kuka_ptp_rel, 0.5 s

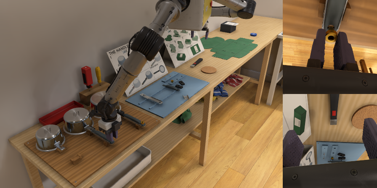R joints -67 18 46 133 57 -84 -105, 29 -464 182, 1 14 -99, -100 6 0, 94. L joints -37 82 -20 85 87 -33 -24, 200 650 64, 0 0 -100, -34 -94 0, 17. Torso joints 591. Base. Camera -321 1497 865, 34 -79 -51, -93 -37 -4

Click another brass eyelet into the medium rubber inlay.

L: PTP_REL {A1 1.16, A2 -1.29, A3 -0.16, A4 -0.76, A5 -0.93, A6 -0.86, A7 -0.39}
L: GRIP(0.0)
